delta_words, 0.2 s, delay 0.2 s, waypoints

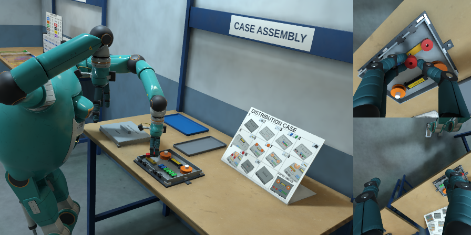R -212 398 1093, 1 100 0, -2 0 100, 126, tips 0 -75 146, 12 74 147, -12 74 147. L -31 708 1452, 1 100 0, 6 0 100, 18, tips 0 18 145, 12 -18 146, -12 -17 146. Base. Camera 780, 3 34 94, 100 -9 0

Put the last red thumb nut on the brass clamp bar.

R away 1 tipaway 0i500500500m500500500 L left 1 down 3 near 3 ccw 1 close 15t500494498i500505499m500506498 B501500500
